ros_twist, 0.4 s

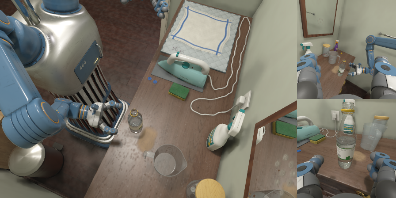R 395 -182 115, 93 27 -26, 28 -96 0, 96, tips 0 -60 116, 15 58 118, -15 58 118. L 396 145 439, 37 -93 -7, -88 -37 31, 115, tips 0 72 116, 15 -71 117, -15 -71 117. Camera 616 -382 880, -14 40 -90, 93 38 2

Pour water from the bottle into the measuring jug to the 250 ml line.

right_twist: {linear: {x: 0.128, y: 0.037, z: -0.062}, angular: {x: 0.04, y: -0.11, z: 0.00}}
right_gripper: {position: 0.088}
right_thumb: {thumb_x: 0.000, thumb_y: 0.005, thumb_z: 0.000}
right_index: {index_x: 0.000, index_y: -0.017, index_z: 0.000}
right_middle: {middle_x: 0.000, middle_y: -0.017, middle_z: 0.000}
left_twist: {linear: {x: 0.000, y: 0.000, z: 0.000}, angular: {x: 0.00, y: 0.00, z: 0.00}}
left_gripper: {position: 0.115}
left_thumb: {thumb_x: 0.000, thumb_y: 0.000, thumb_z: 0.000}
left_index: {index_x: 0.000, index_y: 0.000, index_z: 0.000}
left_middle: {middle_x: 0.000, middle_y: 0.000, middle_z: 0.000}
